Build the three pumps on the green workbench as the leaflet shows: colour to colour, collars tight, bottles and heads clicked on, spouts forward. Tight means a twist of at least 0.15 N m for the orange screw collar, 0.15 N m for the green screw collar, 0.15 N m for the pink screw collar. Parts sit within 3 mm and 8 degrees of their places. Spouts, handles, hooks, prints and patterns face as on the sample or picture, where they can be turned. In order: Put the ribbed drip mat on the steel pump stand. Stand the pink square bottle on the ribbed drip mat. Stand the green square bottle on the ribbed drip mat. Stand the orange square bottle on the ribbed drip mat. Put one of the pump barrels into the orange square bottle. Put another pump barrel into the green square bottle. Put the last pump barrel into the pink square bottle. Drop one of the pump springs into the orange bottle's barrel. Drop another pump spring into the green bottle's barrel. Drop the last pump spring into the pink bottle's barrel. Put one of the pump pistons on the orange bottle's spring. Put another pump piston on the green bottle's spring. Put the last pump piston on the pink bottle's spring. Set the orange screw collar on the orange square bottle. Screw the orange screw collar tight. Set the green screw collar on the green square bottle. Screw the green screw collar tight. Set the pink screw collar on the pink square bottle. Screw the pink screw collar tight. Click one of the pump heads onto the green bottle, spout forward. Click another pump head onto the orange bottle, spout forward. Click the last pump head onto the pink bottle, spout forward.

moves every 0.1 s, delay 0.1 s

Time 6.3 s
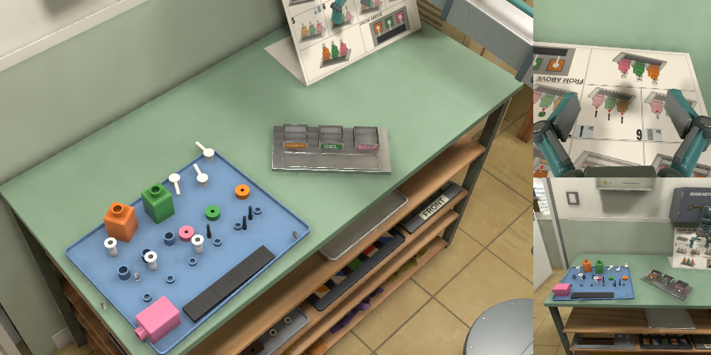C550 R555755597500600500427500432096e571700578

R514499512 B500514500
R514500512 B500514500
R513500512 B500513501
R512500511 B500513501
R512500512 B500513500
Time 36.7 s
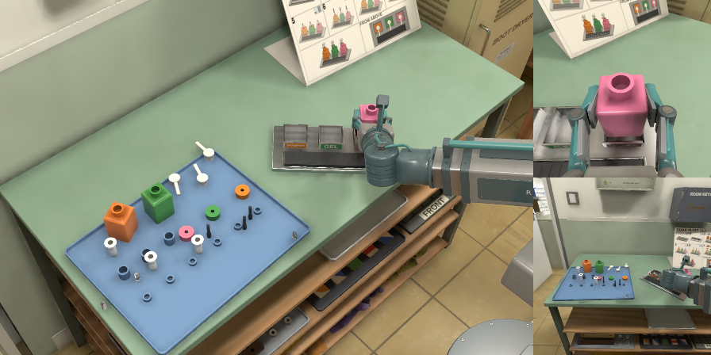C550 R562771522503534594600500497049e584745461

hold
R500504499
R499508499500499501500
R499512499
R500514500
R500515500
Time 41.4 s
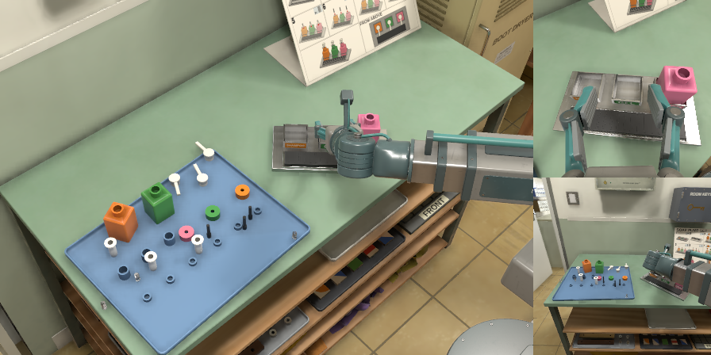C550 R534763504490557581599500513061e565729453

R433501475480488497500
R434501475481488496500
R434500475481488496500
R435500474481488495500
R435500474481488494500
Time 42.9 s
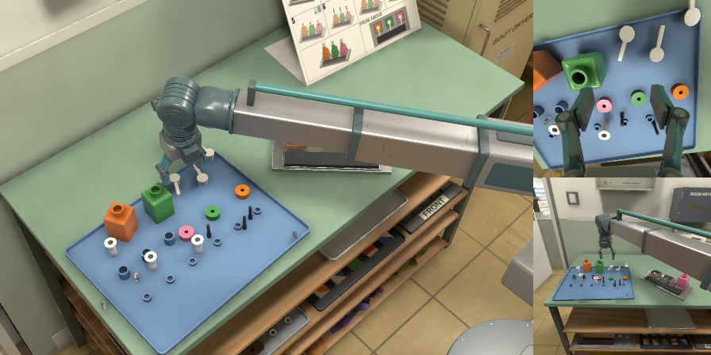C550 R455763473493599511581499559067e487709462

R466509487491494494500
R482508493495497497500
hold
R498501499
hold
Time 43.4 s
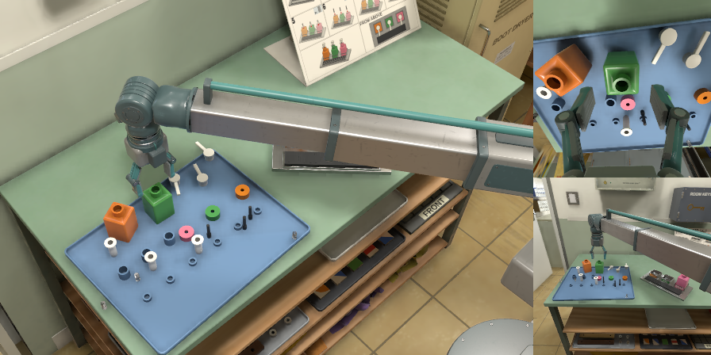C550 R443766468500600500576500565067e468710464

hold
R500508500
R500516499500499500500
R500524499
R500528500
R501527500
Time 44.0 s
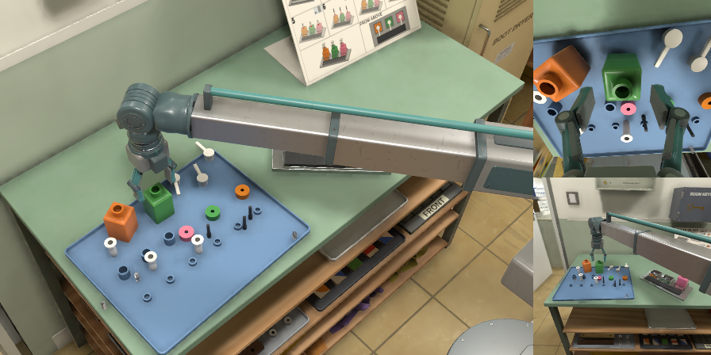C550 R443771468500600500576500565067e468714464

R500524500
R500517500
R500511500
hold
hold
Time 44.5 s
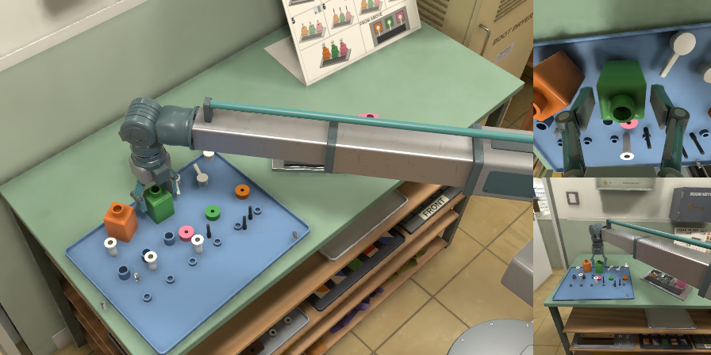C550 R443779468500600500575500566067e468722464

R500500500500500500476
hold
hold
hold
hold
hold
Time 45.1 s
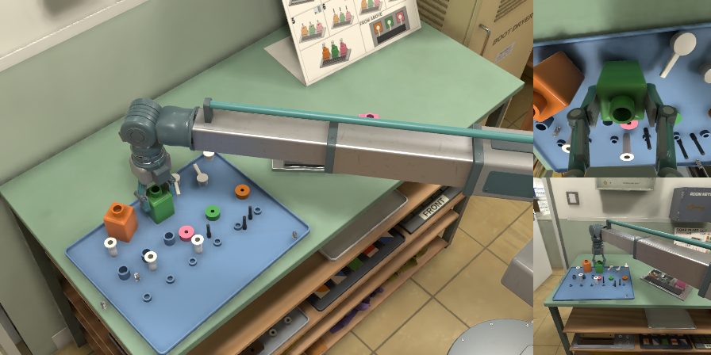C550 R443779468500600500575500566049e468722464

hold
R500500500500500500492
R500498500
R501488501
R506477503500501500500
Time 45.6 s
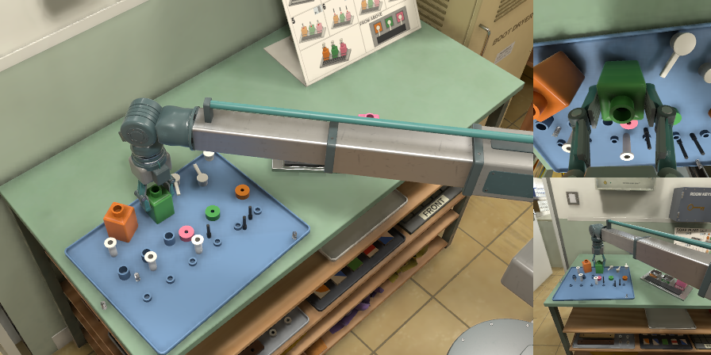C550 R443779468500600500575500566048e468722464

R522475512500505500500
R540480522500509500500
R554488530500512500500
R560492533500513500500
R562495534500514500500
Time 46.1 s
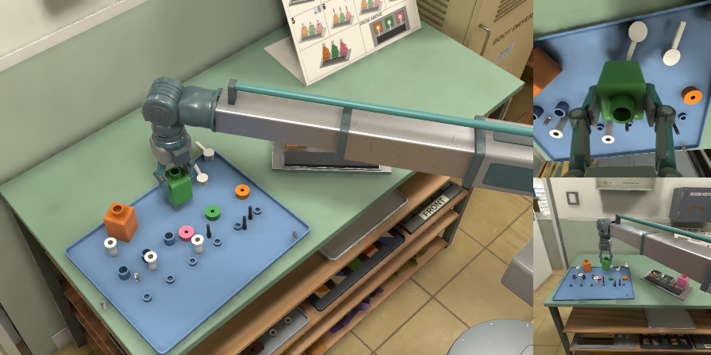C550 R459771477499600500583501556048e484715472

R562497534500514499500
R562498534500513499500
R562498534500513499500
R562497534501513500500
R563497535501514500500
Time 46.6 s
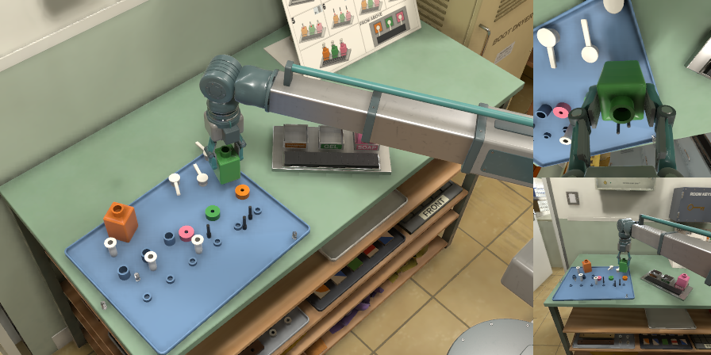C550 R482770490500600499591500540048e504714481

R563497535501514500500
R562497534500514500500
R562497534500513500500
R562497534500513499500
R562497534500513499500
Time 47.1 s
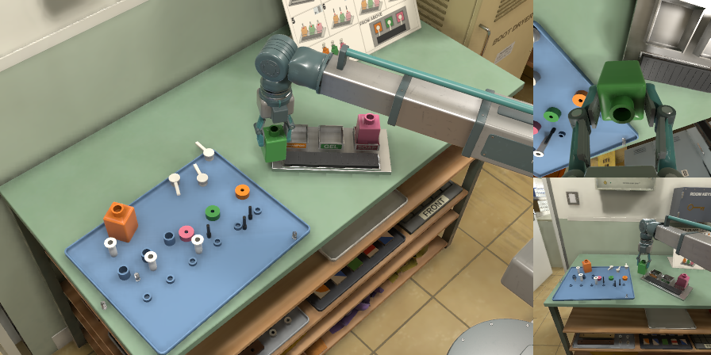C550 R511768506499600500598501520048e534713495

R562497534500514499500
R562497534500514500500
R560498533500513500500
R548504526500510500500
R533509518500507499500
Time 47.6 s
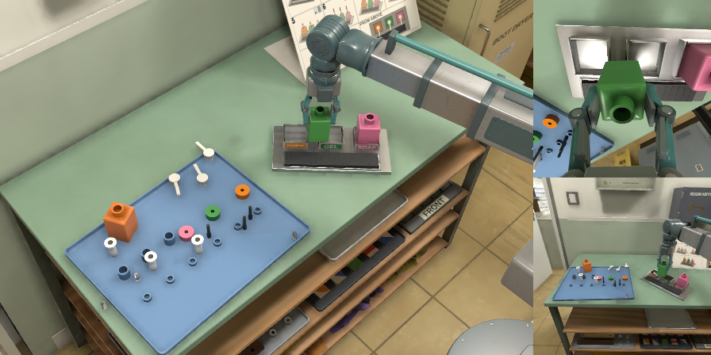C550 R534767519499600499600501502048e554712504

R517509509501504499500
R507505504
hold
hold
R500500500
hold
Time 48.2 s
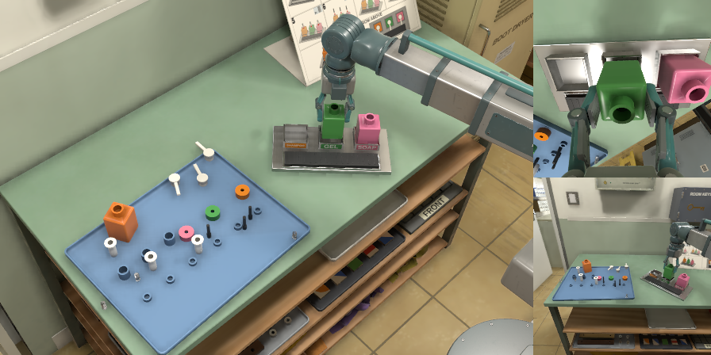C550 R541770522500600500600500497049e561714508

R500502500
R500506500499500501500
R500510500
R500512500
R500514500
R500515500
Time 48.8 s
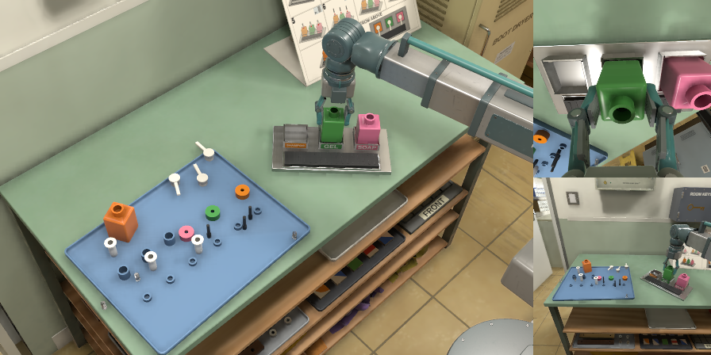C550 R541773522499600499600501497049e562717508

R500516500
R500515500
R500513500
R500512500
R500513500
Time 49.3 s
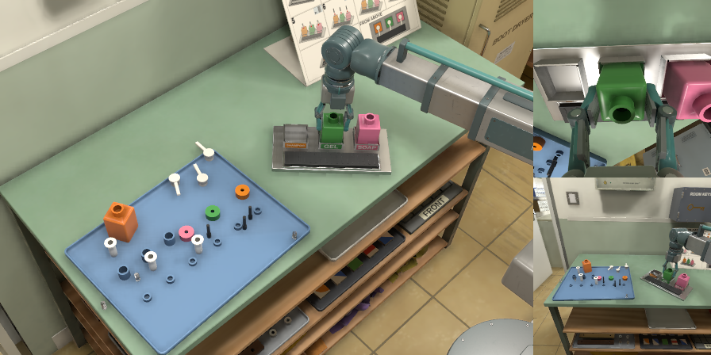C550 R541777522499600500600501497049e562721508

hold
hold
R500510500
R500506500
R500502500
R500498500
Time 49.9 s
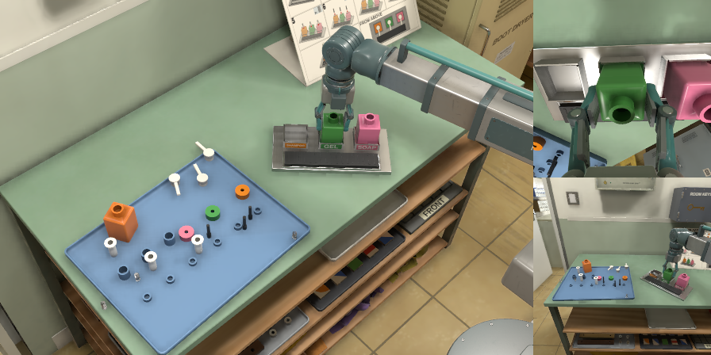C550 R541777522499600500600501497049e562721508

hold
hold
hold
R500498500500500499512
hold
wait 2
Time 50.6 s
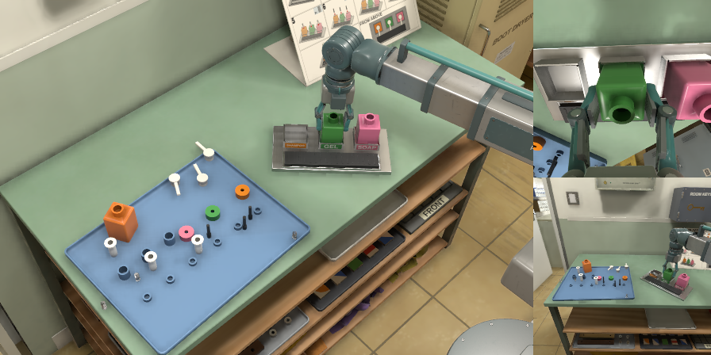C550 R541777522499600500600501497052e562720508

hold
hold
R500494500
R500483500
R496469498
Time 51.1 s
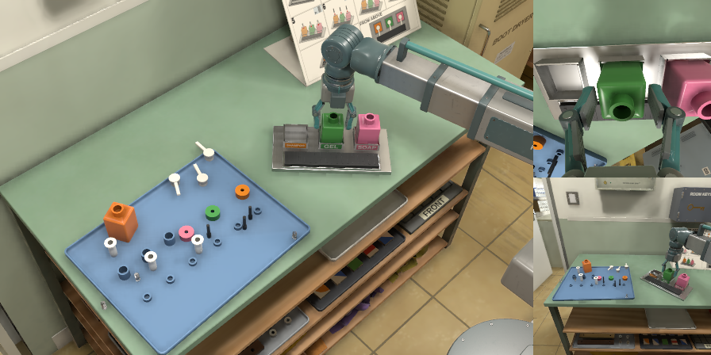C550 R541776522500600500600500497061e562720508

R490458495
R478461487500502500500
R462475478500503500500
R450489471500504500500
R443497467500504500500
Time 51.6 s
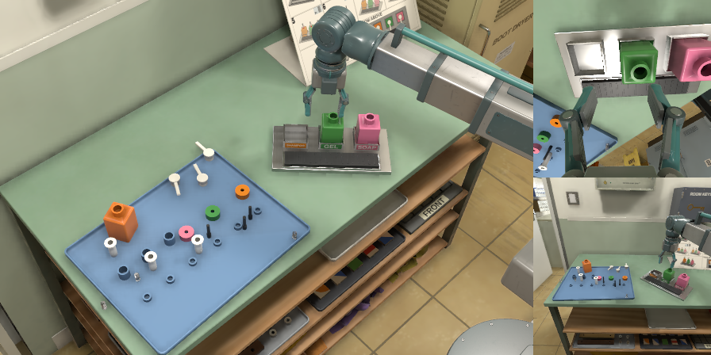C550 R533762517499600500600501495061e556708505

R441500466500504500500
R441501466499504500500
R441501466499504500500
R441501466500504500500
R441501466500504501500
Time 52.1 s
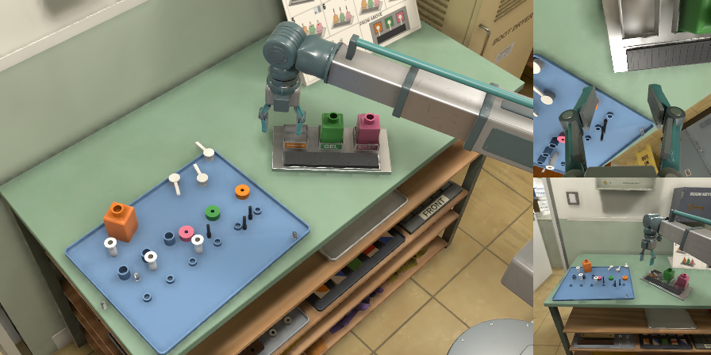C550 R508762503500600500599500489061e533707494

R441501466500504501500
R441501466500504501503
R441501466500504500500
R441501466500504500500
R441501466499504500500
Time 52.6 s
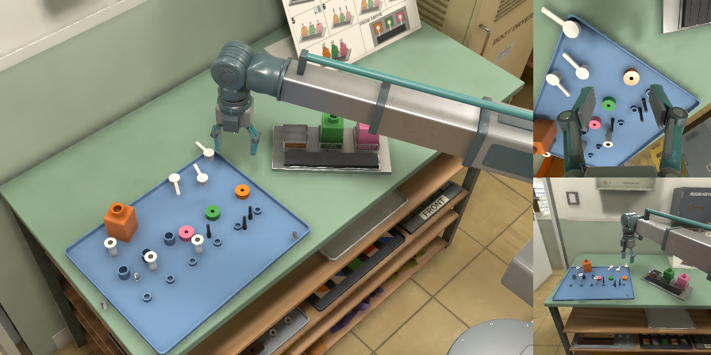C550 R483762489500600500599500483064e509707482

R441501466499504500500
R441501466500504500500
R441501466500504501500
R441501466500504501500
R441501466500504501500
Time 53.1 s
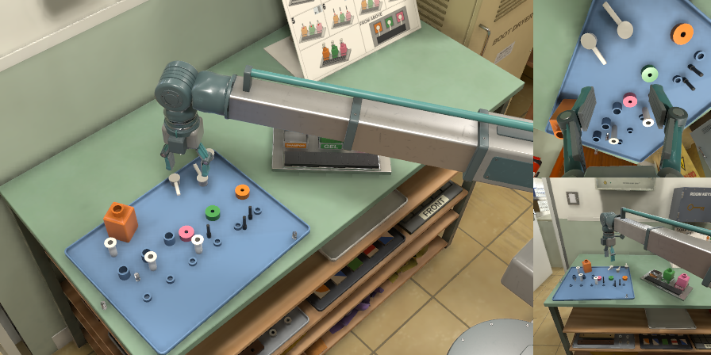C550 R458763474500600500597500477064e485708471

R441501466500504500500
R441501466500504500500
R441500466500504500500
R448503470500504500503
R461507477500503500503
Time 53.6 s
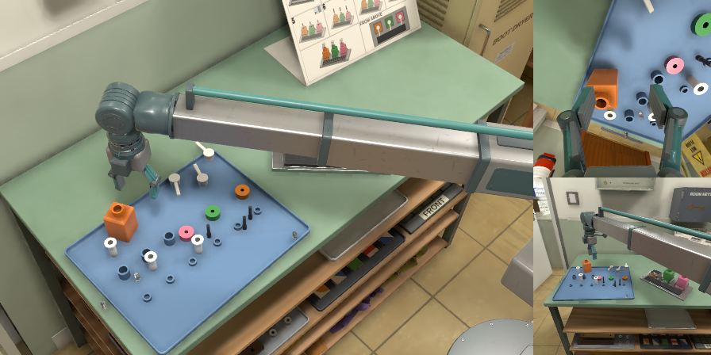C550 R433763460500600500596500472064e460708458

R476509486500502500503
R488507493
hold
hold
hold
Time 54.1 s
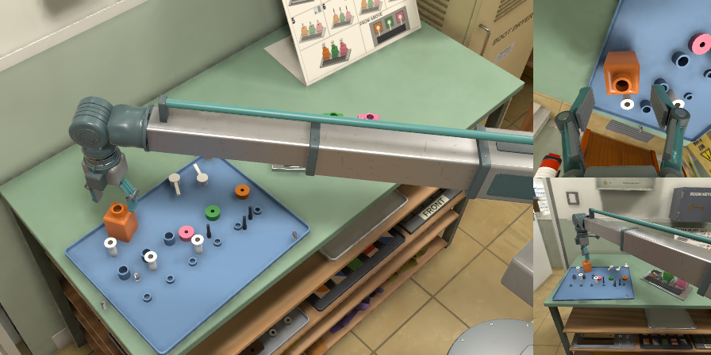C550 R425766455500600500595500469067e450710453

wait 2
R500510500
R500522500
R500532500
R500535500
R500528500
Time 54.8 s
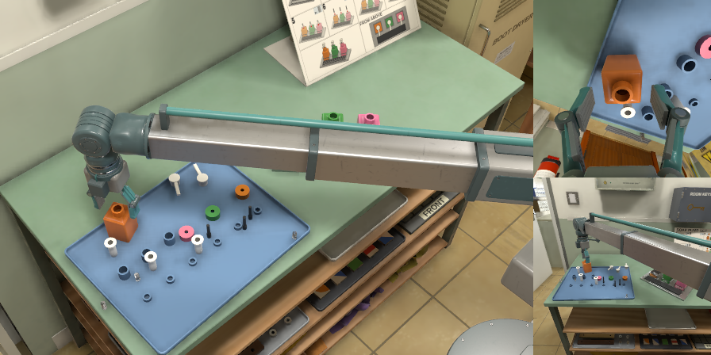C550 R425774455500600500595500469067e450718453

R500518500
R500509500
hold
hold
R500500500500500500475
hold
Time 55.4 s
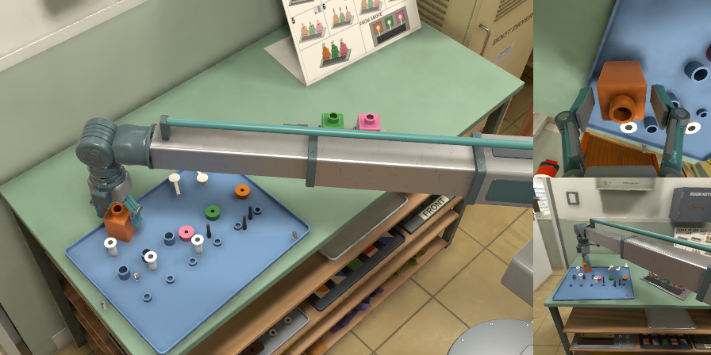C550 R425779455500600500595500469067e450722453

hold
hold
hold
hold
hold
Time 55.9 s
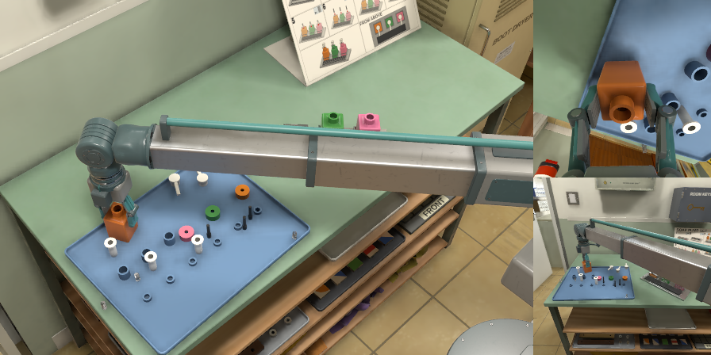C550 R425779455500600500595500469049e450722453

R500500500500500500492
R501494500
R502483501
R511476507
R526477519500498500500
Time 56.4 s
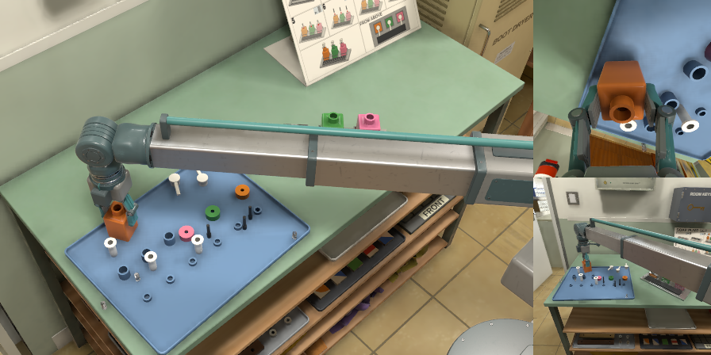C550 R425776455500600500595500469048e451718453

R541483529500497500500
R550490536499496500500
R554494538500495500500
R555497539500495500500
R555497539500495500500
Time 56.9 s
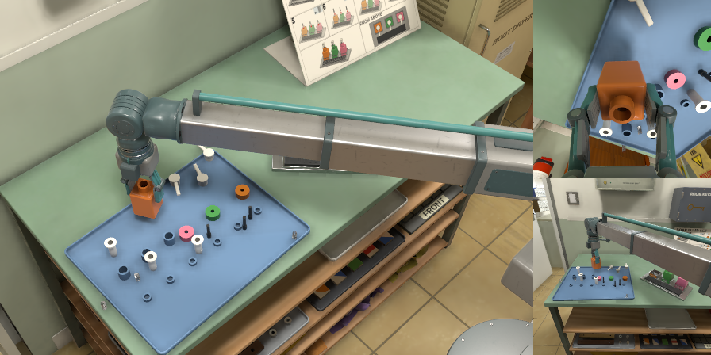C550 R441771466500600500596500473049e465714463

R555497539500495500500
R555497539500495500500
R555498539500495500500
R555498539500496500500
R555498539500496499500
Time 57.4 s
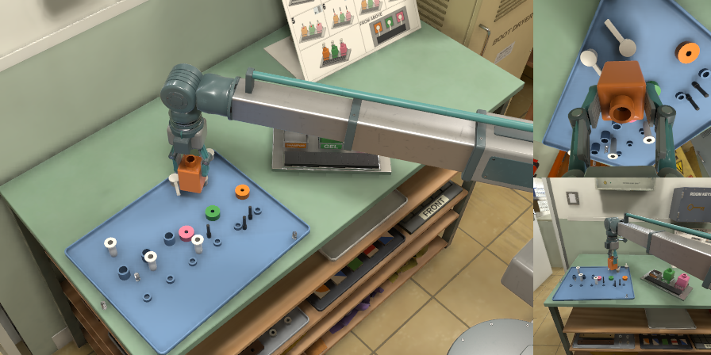C550 R464769483499600500598501481048e488713477

R555497539501496499500
R555497540501495499500
R555497539500495500500
R555497539500495500500
R555497539500495500500
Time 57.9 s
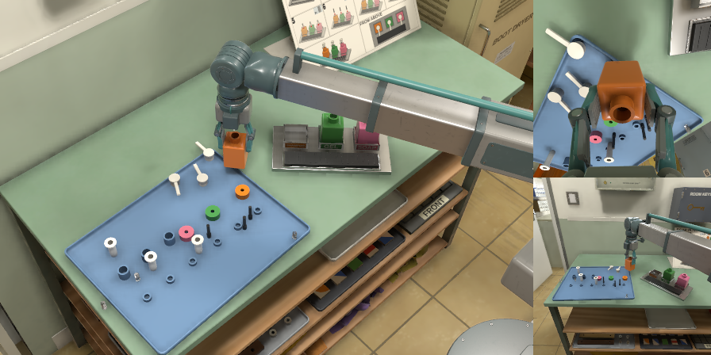C550 R487768500500600500599500487048e511713491

R555497539501495500500
R555497539500495500500
R554497539500495500500
R547501534
R535507525501497499500
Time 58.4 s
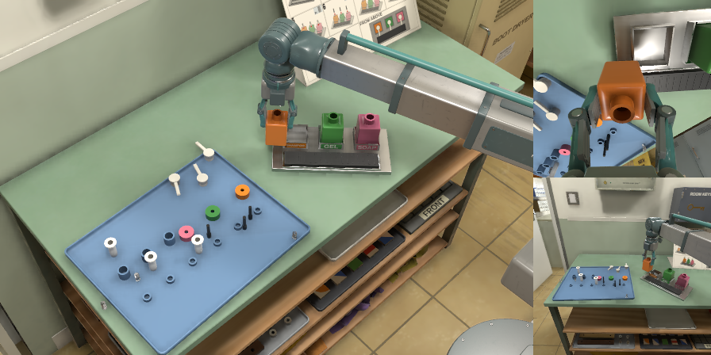C550 R510767516499600500600501495048e533712505

R521510515
R510508507
R503503502500500500500
R501501500
hold
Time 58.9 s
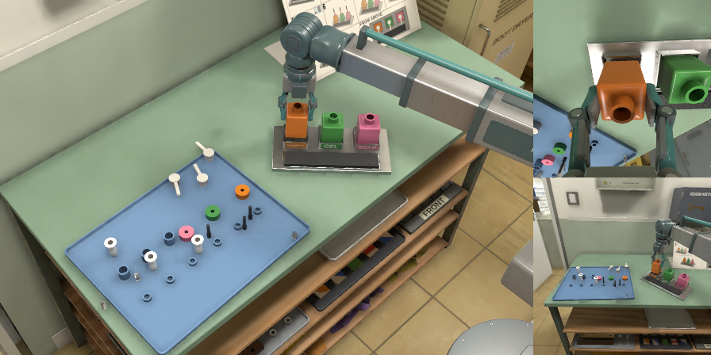C550 R520770523500600500600500497049e541714510

hold
R500504499
R500507499
R500511499
R500513500
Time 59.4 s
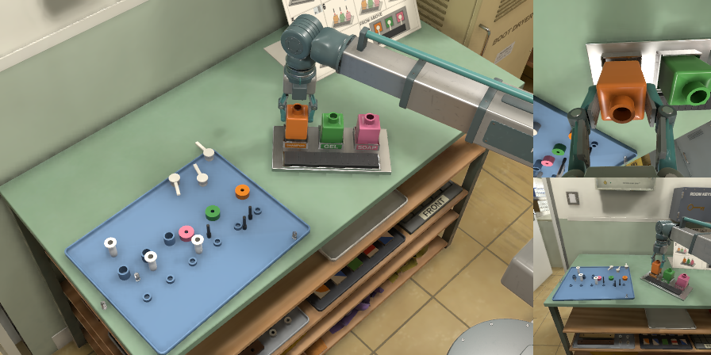C550 R520771523500600500600500497049e541715510

R500515500
R500516500
R500515500
R500514500
R500512500
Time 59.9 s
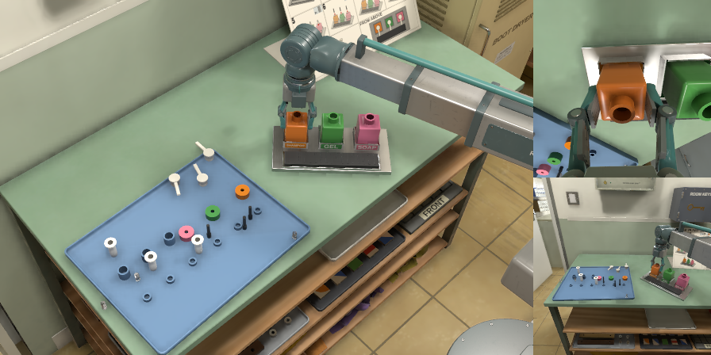C550 R520777523500600500600500497049e541720510

R500513500
hold
hold
R500509500
R500505500
R500502500
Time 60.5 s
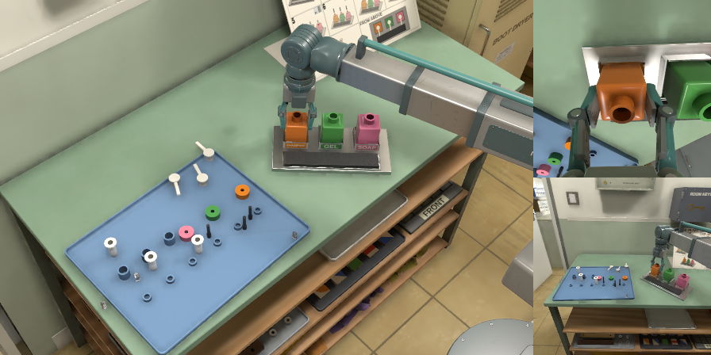C550 R520777523499600500600501497049e541721510

R500498500
hold
R500497500
hold
hold
R500497500500500500512
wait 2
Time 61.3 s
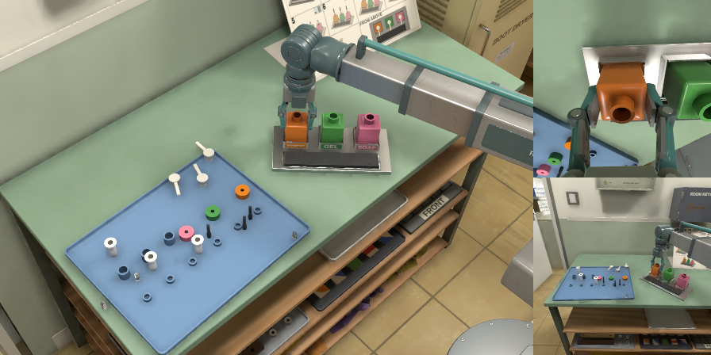C550 R520777523499600500600501497049e542720509

R500498500
hold
hold
R500495500
R500484500
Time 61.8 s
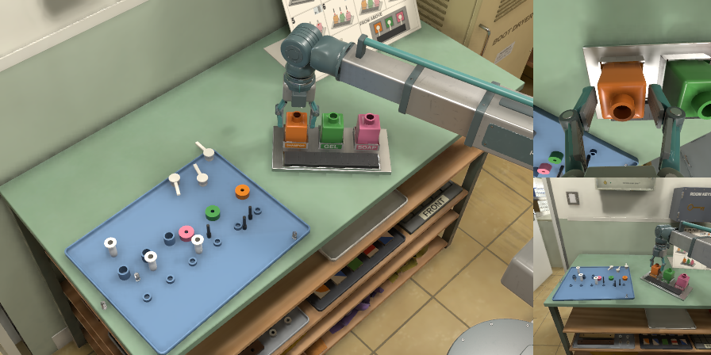C550 R520776523499600500600501497061e541720509

R498471497
R495459491
R487462479500500500496
R477478465
R469494453499500500494
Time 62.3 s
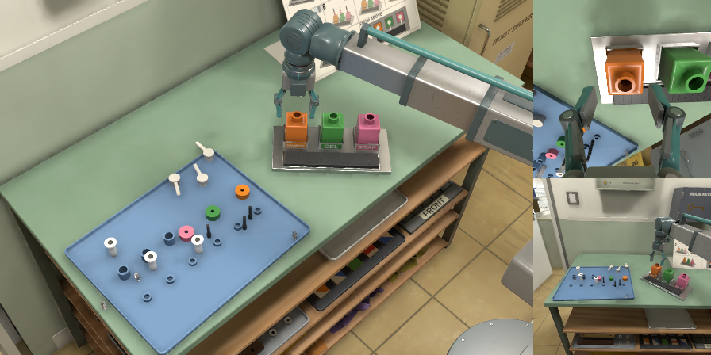C550 R518765520499600500600501497061e540710507

R464504447
R463506445500500500496
R464507445
R464507445
R464508445499500500497
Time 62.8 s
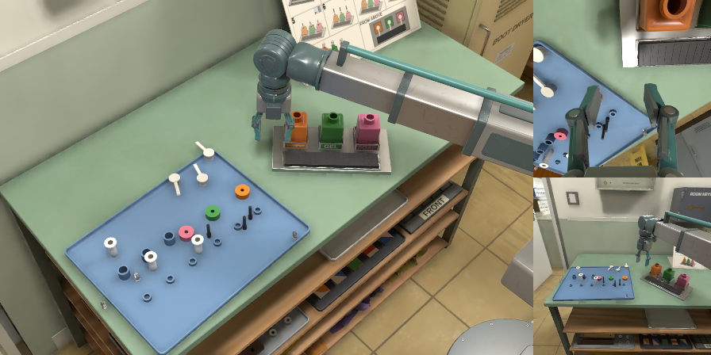C550 R504764499500600501600500497052e527709489

R463508445499501500495
R463507445
R463507445500500500497
R464507445500500500500
R464507445
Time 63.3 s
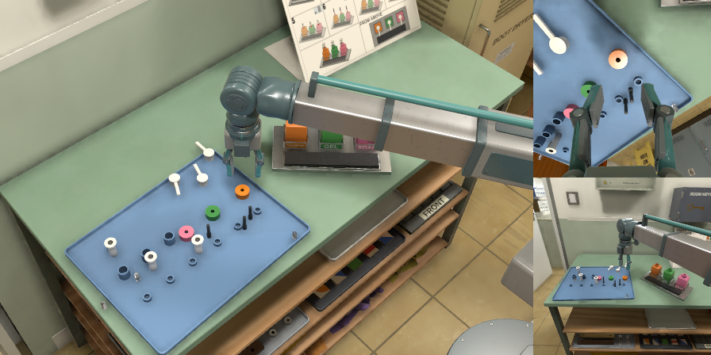C550 R488768476500600500600500496044e513712470

R464507445
R464507444499500500495
R464507445
R468509452
R476512464
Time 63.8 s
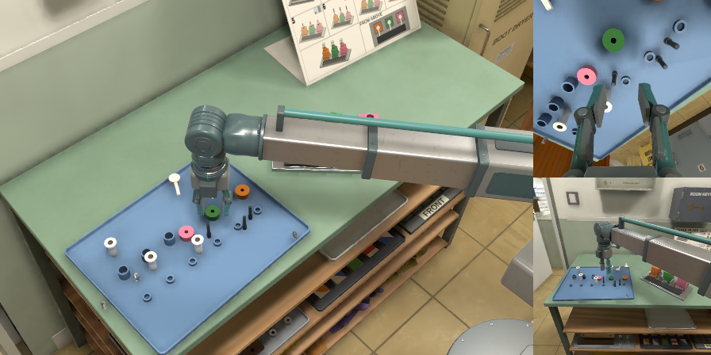C550 R473771452500600500600500496039e498714450

R485512478
R493508489
hold
hold
hold
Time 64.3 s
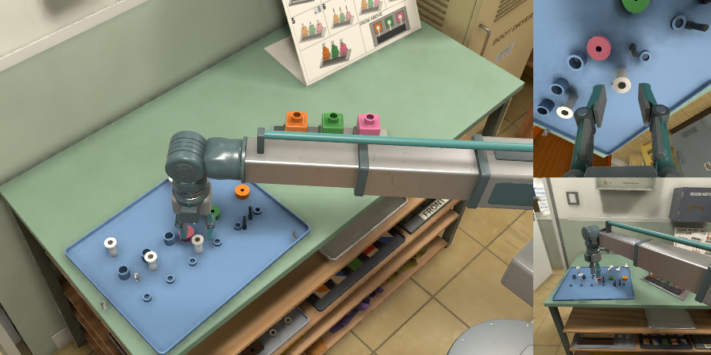C550 R467774442500600500600500496039e491718441

R500508500
R500515500
R500516500
R500512500
R500506500
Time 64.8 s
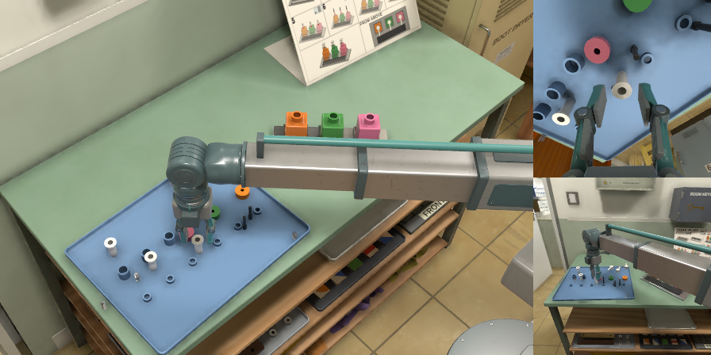C550 R467778442500600500600500496039e492721441

hold
hold
R500500500500501500481
hold
hold
hold
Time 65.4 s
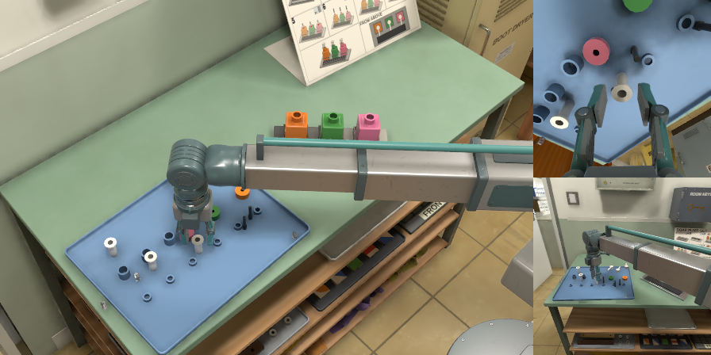C550 R467779442500600500600500496034e491722441

hold
hold
R500494500500500500495
R500484500
R503470504
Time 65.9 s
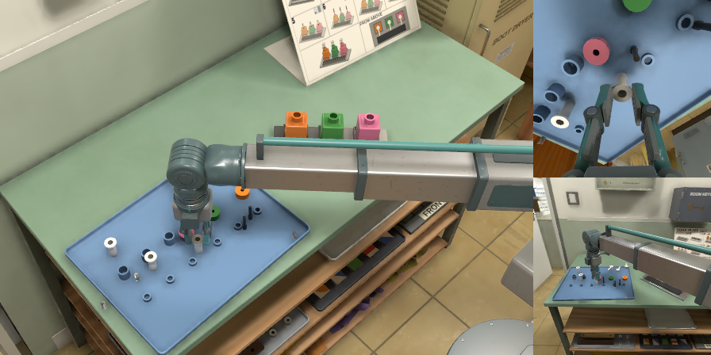C550 R467779442500600500600500495023e492722441

R508458512
R516458524
R525467537
R532479547
R535487553
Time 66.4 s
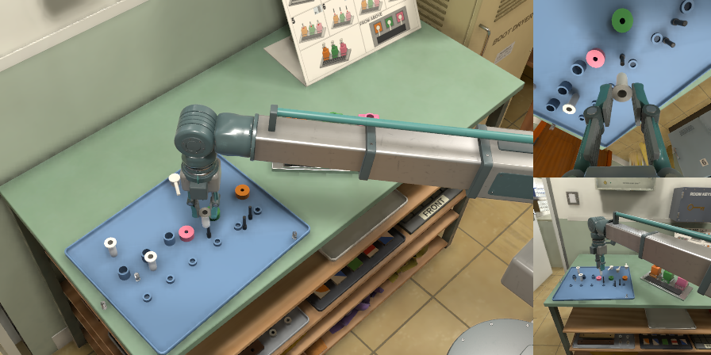C550 R472764451500600500600500495023e496709447

R536490555
R536491555
R536491555501500500500
R537491555
R537491555
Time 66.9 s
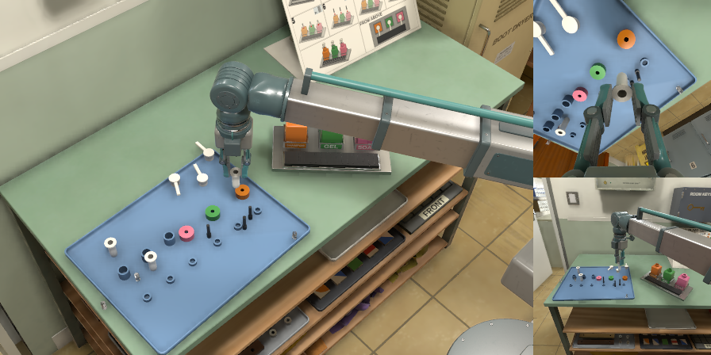C550 R487759474500600500600500495023e510705467

R537492554
R536492554
R536492554
R536491555
R536491555
